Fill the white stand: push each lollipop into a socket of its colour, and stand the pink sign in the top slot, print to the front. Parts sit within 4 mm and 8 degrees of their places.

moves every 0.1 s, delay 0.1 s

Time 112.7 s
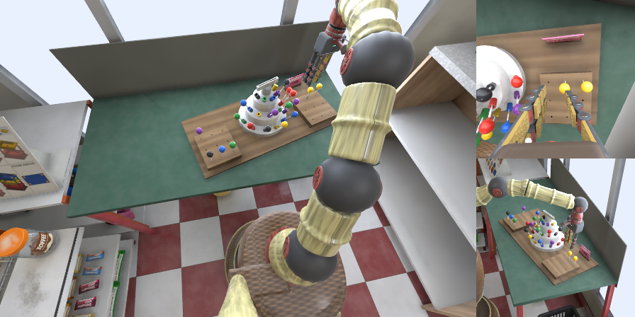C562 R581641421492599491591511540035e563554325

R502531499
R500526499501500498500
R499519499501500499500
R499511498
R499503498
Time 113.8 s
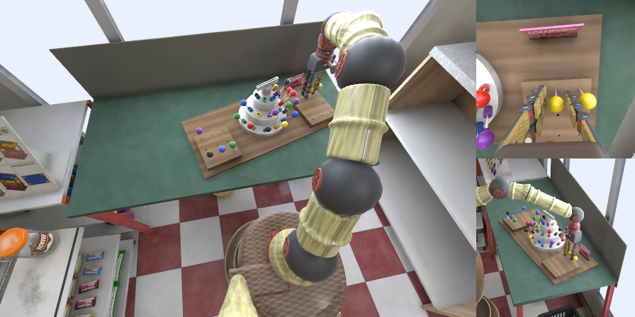C562 R583659421500600495591502541033e562557326

hold
hold
hold
hold
R500491499
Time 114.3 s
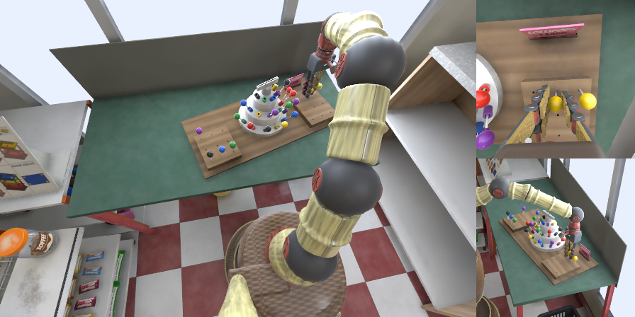C562 R583659421500600495591502541022e562557326

R500477499
R499463498501500499500
R498453495503500498500
R494449490505500498500
R489449485506500498500
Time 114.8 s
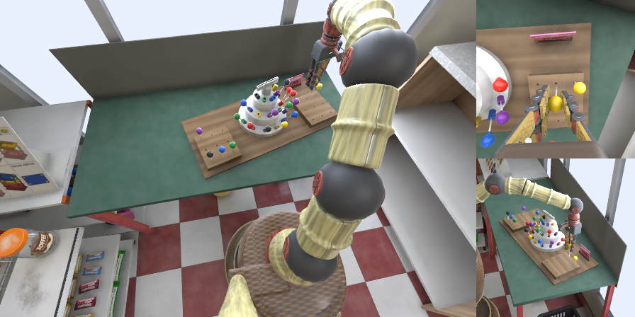C562 R583642420502600498591499541021e560551321

R484452480506500497500
R479456476506500497500
R474462472507501497500
R471468469507501498500
R468473466506500498500
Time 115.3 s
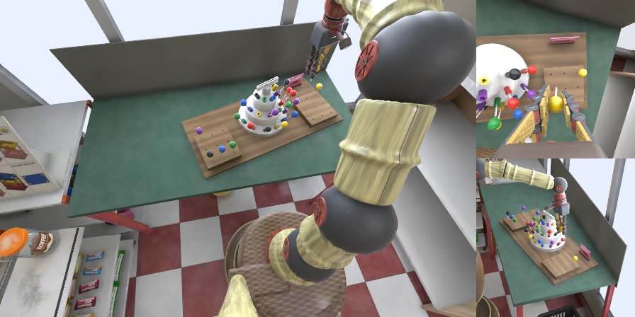C562 R572619408508599512591488540021e553535300

R465478465506500498500
R463484465506500497500
R462489465506500497500
R461494465506500498500
R460498466506500499500
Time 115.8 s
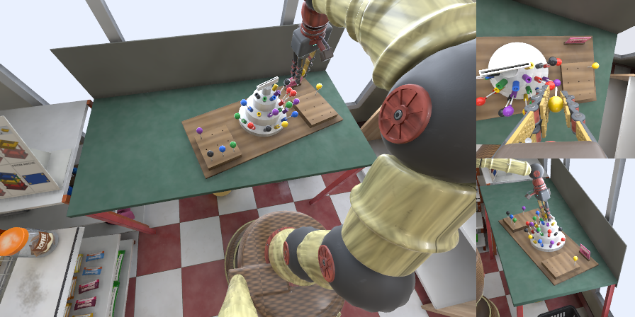C562 R553611390514596524590477537021e545526272

R460502468506500498500
R459507469506500498500
R459513471507500498500
R460517473506500498500
R463522478506500499500
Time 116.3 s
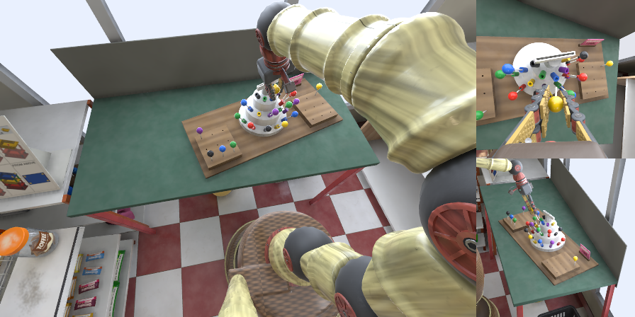C562 R530615374519591537589468533021e545525252

R468527486505500499500
R477528493504500499500
R488525500503500500500
R496518503
R500511503501499500500
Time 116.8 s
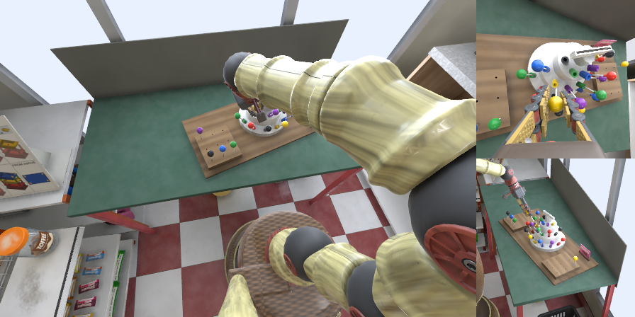C562 R517629369522587544588463530021e545527252

R502505501
hold
hold
hold
hold
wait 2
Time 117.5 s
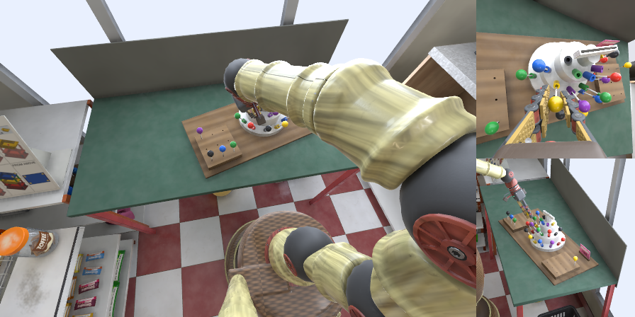C562 R517632370522587545587462531021e544527254

R503498500
hold
hold
hold
R502502501500500501500
R503506503500499503500
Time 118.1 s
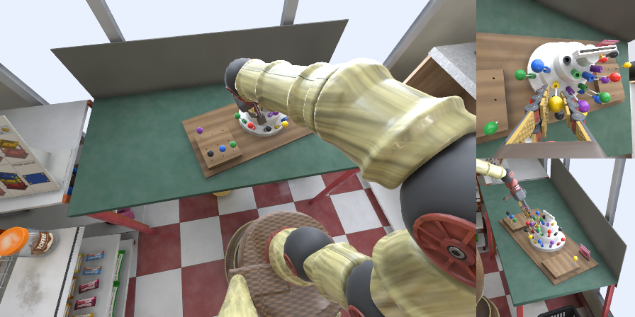C562 R517632370522587545587462531021e544527254

R504509505
R504509506
R503509505
R503508504
R503507504
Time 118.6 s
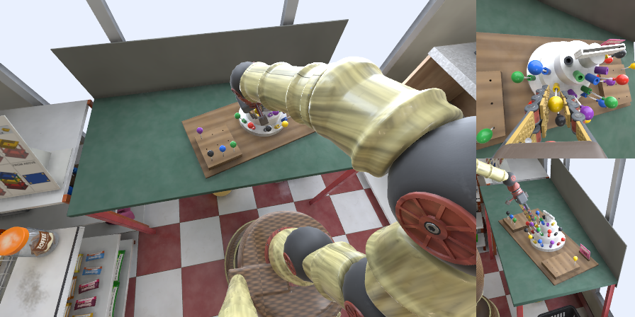C562 R519637373519587545588464531021e543528257

R503505503
R503505502
R502505502
R502504502
hold
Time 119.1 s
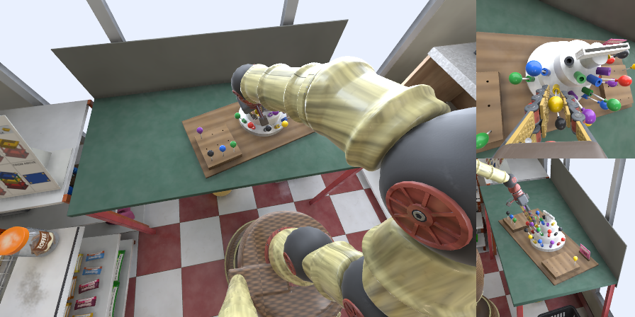C562 R519639375519587545588464531021e542528259

hold
R502501500
R501498498
hold
hold
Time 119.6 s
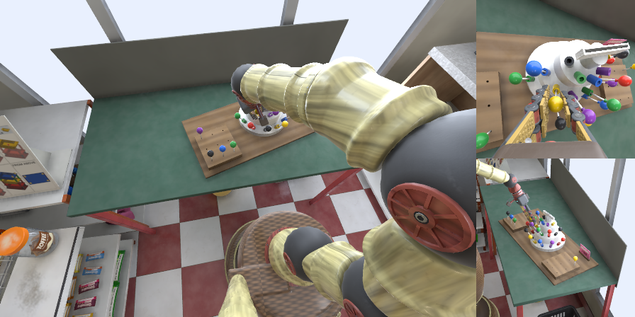C562 R519638374519587545588464531021e542528258

R501497498500500500513
hold
hold
hold
hold
R501499500
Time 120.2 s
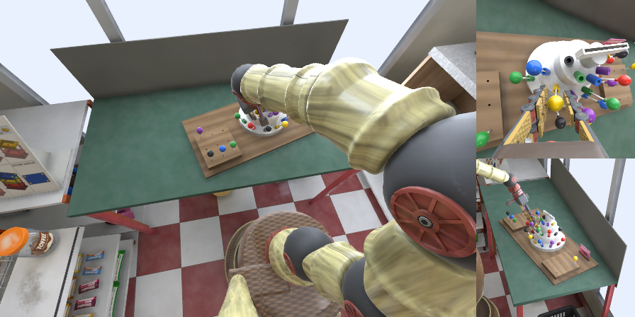C562 R519638374519587545588464531034e542528258

R500497498
R498484491e505502489
R494471482
R489471476496500502500
R484480475491500503500
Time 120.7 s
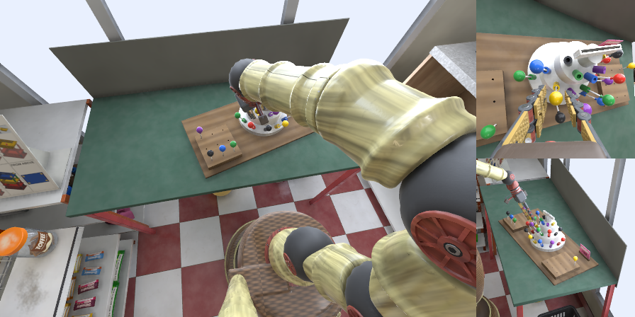C562 R518631370520587545588464531035e545527252

R477493474487500505500
R473504473484500506500
R473513473483499506500
R474519475484499506500
R477526477484500506500
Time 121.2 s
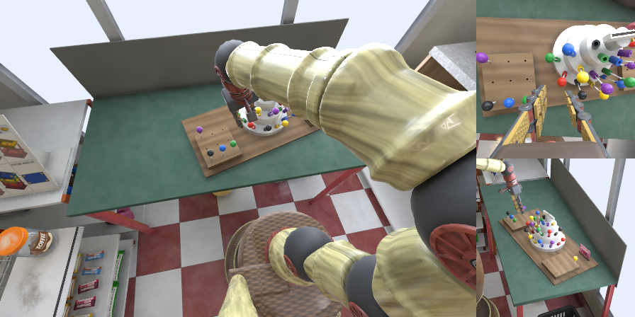C562 R505629356512596524590480538035e544526253

R481530481484500506500
R487534486485500506500
R492536491488500505500
R497535495493500504500
R500531498
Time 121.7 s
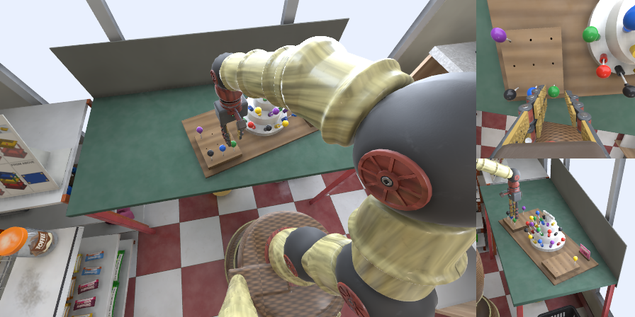C562 R495646348502600497591499541035e537528267

R501522499
R501515499500500500500
R501507499
hold
hold
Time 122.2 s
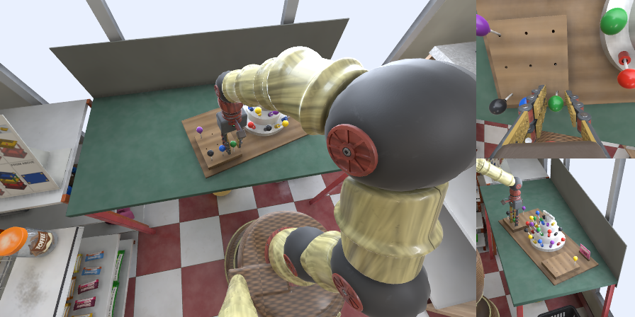C562 R495658347501600495591502541035e534530272

R501498500500500500478
hold
hold
hold
hold
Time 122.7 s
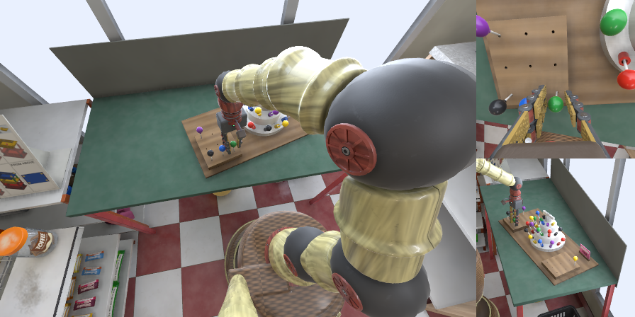C562 R495658347501600495591501541032e534530273

hold
hold
hold
R500496499
R500484499
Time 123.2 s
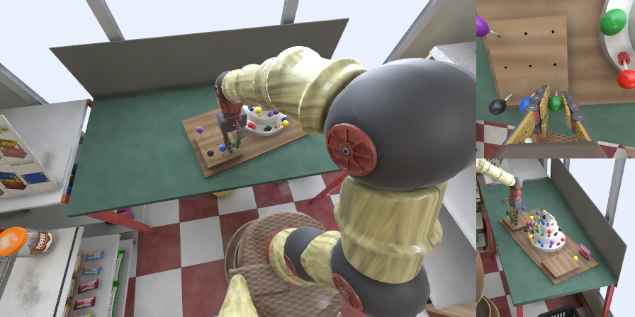C562 R495658347501600495591501541021e534530273

R500470499501500501500
R502457501505500500500
R506451504509499499500
R510448508512499498500
R515450513513500498500
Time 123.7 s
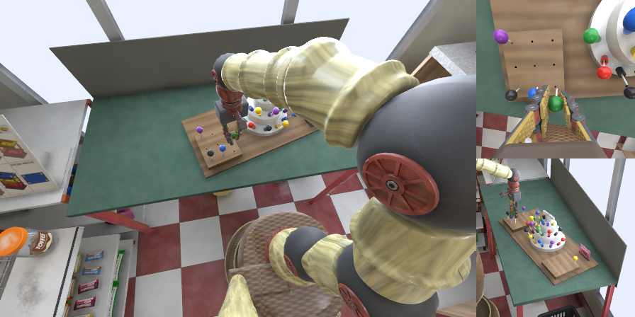C562 R496641348501600502591498541021e539527262

R520453517514500497500
R524456520514500497500
R528461524514500497500
R532467527514500498500
R534479530514500498500
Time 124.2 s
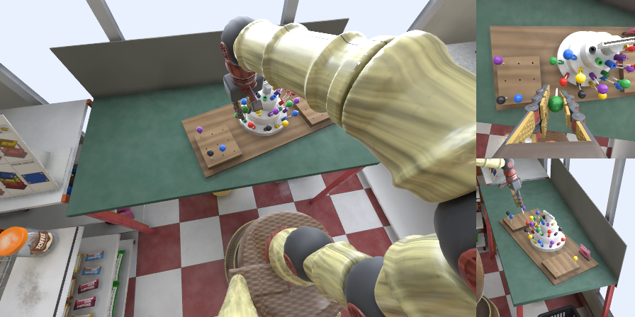C562 R507617359505596528590484540021e547525248

R534491531514500497500
R528502527512499497500
R520509521509499498500
R512511514505500499500
R506509507
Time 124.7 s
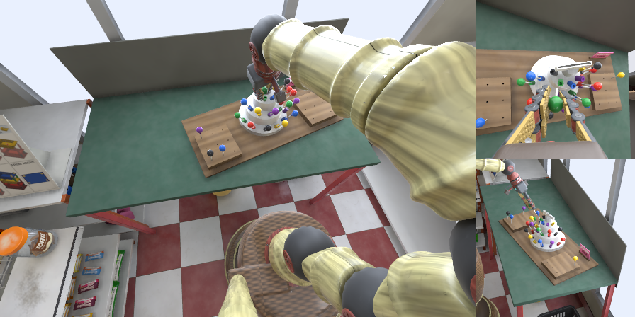C562 R522613374508588548589472536021e547526244

R503505503501500500500
R502501500501500500500
hold
hold
hold
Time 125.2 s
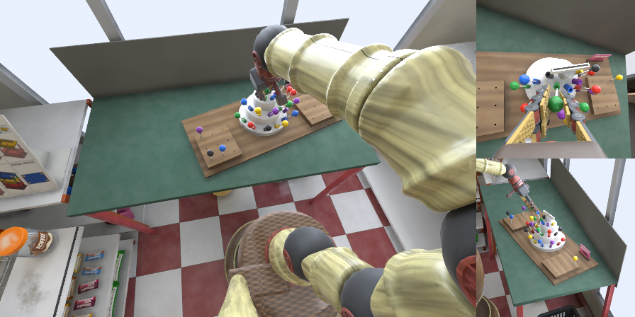C562 R523616376509586550589471535021e547526246

hold
R501503502
R501507504
R502510506
R503510506
R503508505
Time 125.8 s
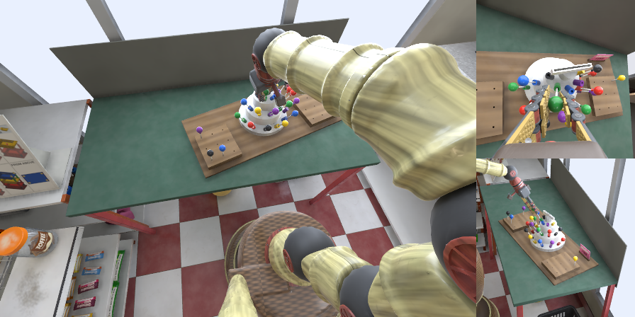C562 R524619378509587549589471535021e546526249

R502507504
R502506504
R502506503
R502505503
R502504502
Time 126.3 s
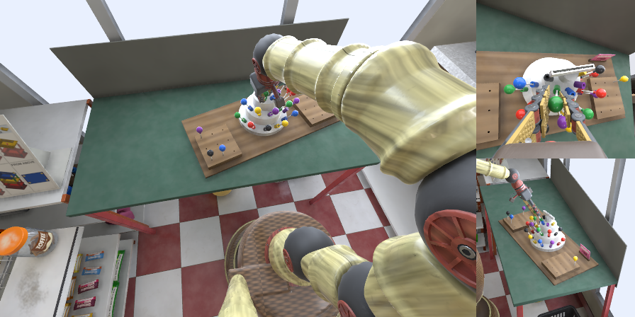C562 R524623381509586549589471535021e545526252

R502504502
hold
hold
R501501500
R501498499
